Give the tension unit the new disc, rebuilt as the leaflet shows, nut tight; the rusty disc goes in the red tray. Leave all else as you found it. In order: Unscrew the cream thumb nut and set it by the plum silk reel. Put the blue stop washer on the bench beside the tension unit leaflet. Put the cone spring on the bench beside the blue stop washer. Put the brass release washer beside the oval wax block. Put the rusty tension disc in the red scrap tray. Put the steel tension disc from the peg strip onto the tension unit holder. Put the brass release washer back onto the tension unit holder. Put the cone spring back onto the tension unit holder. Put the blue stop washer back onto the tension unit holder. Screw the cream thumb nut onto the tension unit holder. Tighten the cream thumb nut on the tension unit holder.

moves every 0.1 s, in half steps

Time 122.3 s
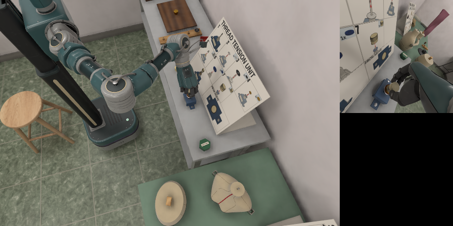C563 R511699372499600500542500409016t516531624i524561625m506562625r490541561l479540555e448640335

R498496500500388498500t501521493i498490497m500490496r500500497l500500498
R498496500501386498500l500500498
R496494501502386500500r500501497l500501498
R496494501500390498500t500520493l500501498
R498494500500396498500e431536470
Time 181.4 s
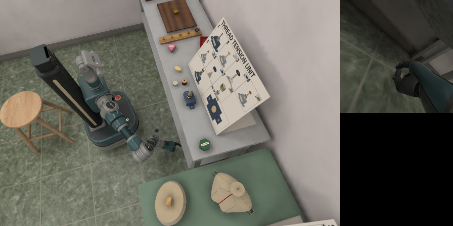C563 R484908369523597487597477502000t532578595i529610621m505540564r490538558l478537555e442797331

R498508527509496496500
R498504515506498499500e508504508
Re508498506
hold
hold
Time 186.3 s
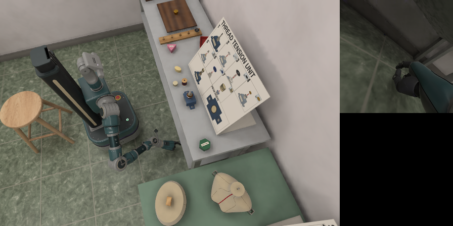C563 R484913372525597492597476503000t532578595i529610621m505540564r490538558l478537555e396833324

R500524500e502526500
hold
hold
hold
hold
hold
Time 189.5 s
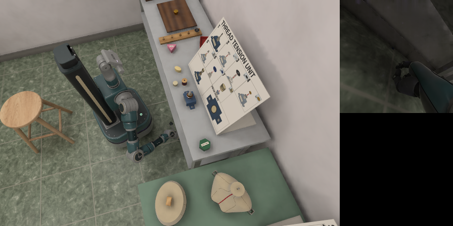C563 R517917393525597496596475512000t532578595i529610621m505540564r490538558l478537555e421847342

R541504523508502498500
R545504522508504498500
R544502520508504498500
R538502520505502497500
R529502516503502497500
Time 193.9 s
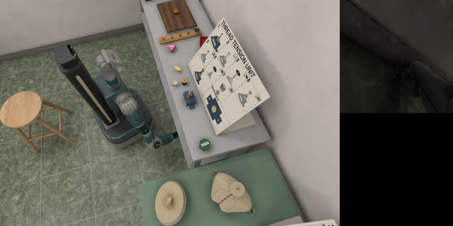C563 R556923408528596502596472507000t532578595i529611621m505540564r490538558l478537555e451858365

R478502493i500497501
R473502490
R470500489
R468500487i499495502
R468502487
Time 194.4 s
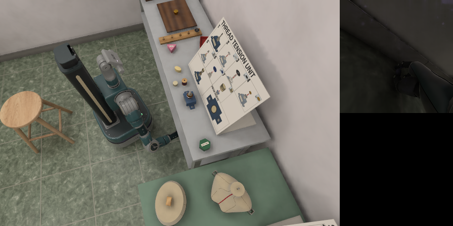C563 R549923406528596503596472507000t532578595i529611621m505540564r490538558l478537555e445858361

R469502489
R469502489i499495502e481494480
R469502489
R470502489
R473500490
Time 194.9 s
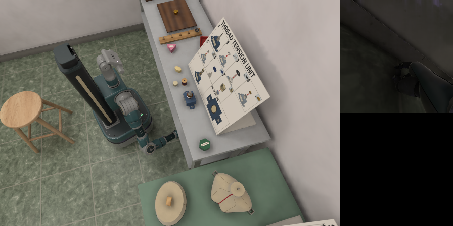C563 R542923404528596503596472507000t532578595i529611621m505540564r490538558l478537555e439857357

R484502492i499495501
R493502496
Ri500495501
hold
R498502499i500494502
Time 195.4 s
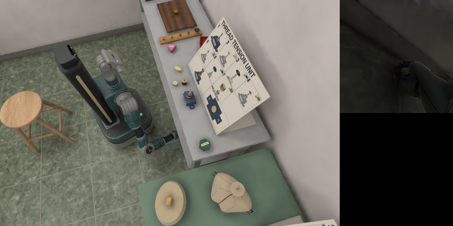C563 R540923403528596503596472507000t532578595i529610621m505540564r490538558l478537555e437857356

R487502489i499494502
R474502478
R463502468i499494502
R460502464
R458502465
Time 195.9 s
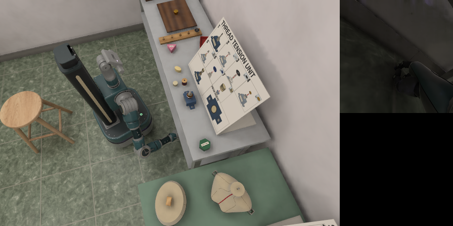C563 R532923396528596503596472507000t532578595i529608622m505540564r490538558l478537555e431855351

R460502464
R460502464
R458502465e469480475
R458502465i498496502
R461502466i498497502
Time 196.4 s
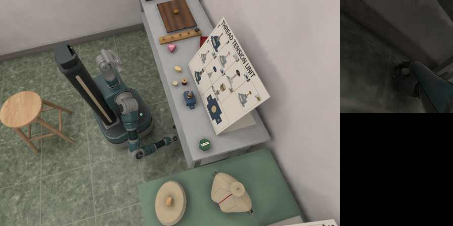C563 R522923388528596503596472507000t532578595i529608622m505540564r490538558l478537555e421851345

R460504464
R458504465i499498501
R458504465
R458502465i500498501
R460502464
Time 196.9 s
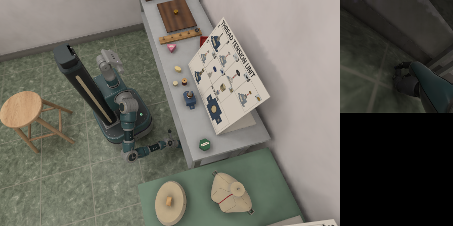C563 R512923379528596503596472507000t532578595i529611622m505540564r490538558l478537555e410847341

R461502466i500496501
R460502464
R458502465i499496501
R458502465
R461502466
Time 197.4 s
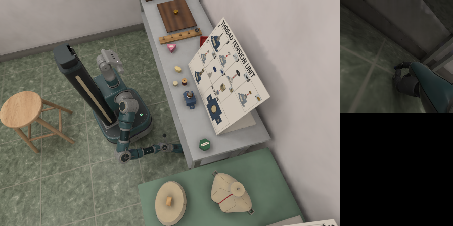C563 R502923370528596503596472507000t532578595i529610621m505540564r490538558l478537555e400843340

R461502466
R460502464
R458502465
R460502464
R464502470
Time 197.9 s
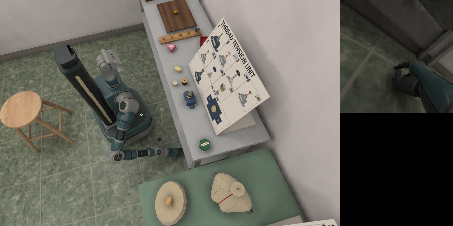C563 R492924362528596503596472507000t532578595i529610621m505540564r490538558l478537555e389838340

R471502474
R482502484
hold
hold
hold
R500484500
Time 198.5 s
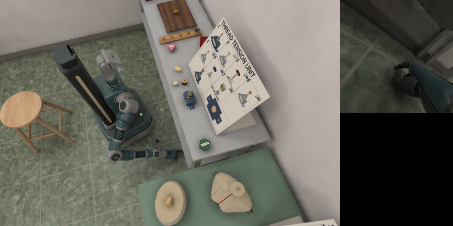C563 R488924359528596503596472507000t532578595i529610621m505540564r490538558l478537555e386837341

R504468501499500502500
R522464505498500509500i500499500e553448446
R539472509498500519500i501502499e602436430
R555480513498500527500i501503499e647424427
R560486516497500532500e671418444
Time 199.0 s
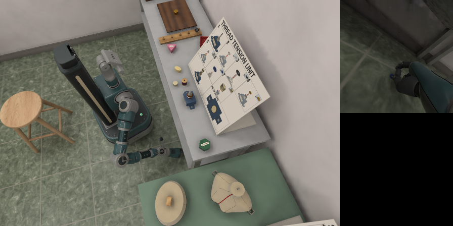C563 R494917360519598502598481507000t532578595i529608622m505540564r490538558l478537555e404824328

R555490515497500530500e659430469
R544492512496500524500e623444488
R524494506497500513500e572468499
R509496502
hold
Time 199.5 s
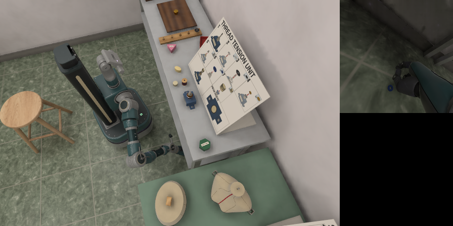C563 R504915363500600500600500507000t532578595i529610621m505540564r490538558l478537555e430811323

hold
hold
Rt500494508i498500501m500500501
Rt497472524i493498502m500500503r500500501
Rt491443531i490496502m501502507r500501503l501500501
Rt487426521i491496502m501501507r500502506l501501503
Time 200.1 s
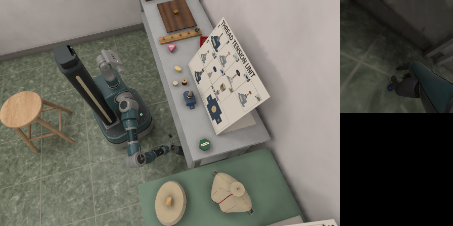C563 R504915363500600500600500507008t530551618i522608623m506541567r490538559l478537555e430812323

Rt486439506i493497501m501501505
Rt490462496m500502504r500501504
Rt495484496l500500501
Rl500500501
Rt500505501i500498501r500501501l500501502
